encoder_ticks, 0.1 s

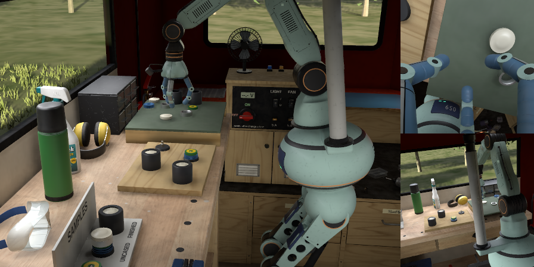R joints -4 15 104 0 54 103, 450 32 144, -1 0 -100, -16 -99 0, 54, tips 0 -35 147, 30 18 146, -30 17 147. Torso joints 275. Base. Camera 184 1693 609, 10 -94 -33, -99 -11 0
2003,2215,3233,2044,2658,3225,54,0,-35,147,30,18,146,-30,17,147,275,0,0,2048

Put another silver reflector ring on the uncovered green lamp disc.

2073,2240,3194,2049,2669,3152,54,0,-35,147,30,18,146,-30,17,146,275,0,0,2048
